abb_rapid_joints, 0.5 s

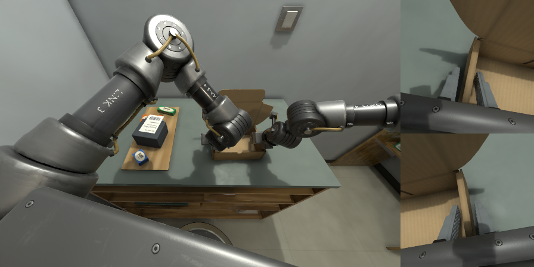R joints 102 25 -120 116 -50 -33 -24, 573 -141 32, 55 16 -82, 29 -96 0, 27. L joints 109 -10 -125 112 -74 -20 48, 515 60 34, 55 17 -82, 29 -96 0, 27. Torso joints 718. Base. Head 14 49. Camera 124 19 531, 63 16 -76, 25 -97 0
T_ROB_R: MoveAbsJ [102.0,25.4,-119.5,115.5,-50.5,-32.7,-23.6], vmax, fine, tool0;
T_ROB_R: g_MoveTo 27.1;
T_ROB_L: MoveAbsJ [108.6,-9.6,-124.6,112.2,-74.2,-20.2,48.2], vmax, fine, tool0;
T_ROB_L: g_MoveTo 27.4;
Set_torso [718.3];
Set_base [0.0,0.0,0.0];
Set_head [14.2,49.2];

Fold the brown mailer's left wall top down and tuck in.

T_ROB_R: MoveAbsJ [101.8,25.4,-119.6,115.4,-50.3,-32.7,-23.8], vmax, fine, tool0;
T_ROB_L: MoveAbsJ [108.5,-9.9,-124.7,112.1,-74.5,-20.3,48.6], vmax, fine, tool0;
Set_base [-0.1,0.0,0.0];
Set_head [14.1,49.2];
